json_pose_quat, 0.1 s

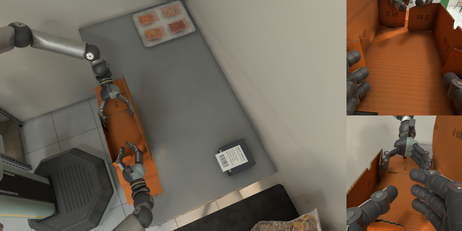R 478 -90 852, 3 99 -12, 98 -1 20, 16, tips 0 -18 145, 23 15 146, 0 16 147, -23 16 147. L 490 85 802, -2 -94 -35, -100 2 0, 98, tips 0 61 144, 23 -63 146, 0 -54 147, -23 -54 147. Base. Camera 546 -430 1929, 14 35 -93, 92 -39 0
{"right": {"position": [0.478, -0.090, 0.852], "rotation": [0.412, -0.480, -0.572, -0.522], "gripper": 0.016, "thumb": [0.000, -0.018, 0.145], "index": [0.023, 0.015, 0.146], "middle": [0.000, 0.016, 0.147], "ring": [-0.023, 0.016, 0.147]}, "left": {"position": [0.490, 0.085, 0.802], "rotation": [0.407, 0.575, -0.587, 0.398], "gripper": 0.098, "thumb": [0.000, 0.061, 0.144], "index": [0.023, -0.063, 0.146], "middle": [0.000, -0.054, 0.147], "ring": [-0.023, -0.054, 0.147]}, "base": [0.000, 0.000, 0.000]}

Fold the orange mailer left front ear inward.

{"right": {"position": [0.474, -0.091, 0.840], "rotation": [0.433, -0.488, -0.555, -0.516], "middle": [0.000, 0.016, 0.146], "ring": [-0.023, 0.012, 0.146]}, "left": {"position": [0.489, 0.079, 0.801], "rotation": [0.408, 0.576, -0.587, 0.397], "gripper": 0.100, "index": [0.023, -0.062, 0.145], "ring": [-0.023, -0.054, 0.146]}}
